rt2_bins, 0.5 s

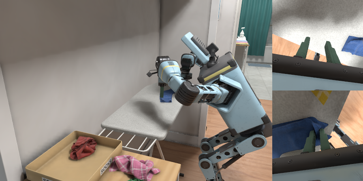R 346 -180 895, 3 4 -100, -69 -72 -5, 13. L 432 294 990, 1 0 -100, 20 -98 0, 40. Base. Camera 169 1583 1466, 30 -90 -33, -95 -32 -1

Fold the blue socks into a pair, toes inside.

0 132 132 128 129 127 128 253 128 128 128 128 128 128 161 128 128 128
